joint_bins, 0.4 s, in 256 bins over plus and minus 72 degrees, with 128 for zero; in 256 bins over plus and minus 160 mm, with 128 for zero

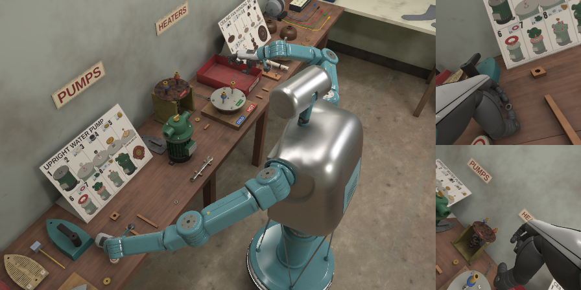R joints 94 72 -54 128 62 -68 46, 540 -267 334, 42 9 -90, 89 19 43, 32, tips 16 14 109, 16 80 109, 6 43 75. L joints 72 59 -77 31 132 -43 -30, 588 593 -4, 9 -33 -94, -96 -27 0, 11, tips 17 -28 106, 17 -65 107, 6 -43 75. Torso joints 213. Base. Camera -139 953 1347, 36 -57 -74, -84 -54 0

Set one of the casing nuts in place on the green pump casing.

128 127 128 128 128 128 128 87 128 128 128 128 128 128 128 128 128 127 125 130 122 129 126 124 14 128 124 128 128 132 129 128 128 128 128 128 128 128
